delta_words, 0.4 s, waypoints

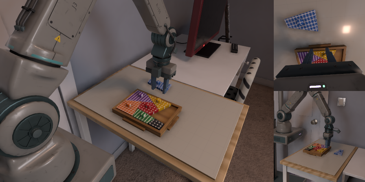R 92 430 626, 0 100 0, 81 0 -58, 42. Camera 501, 0 58 82, 100 0 0

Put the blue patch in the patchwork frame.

R right 10 down 6 away 110 tipaway 0
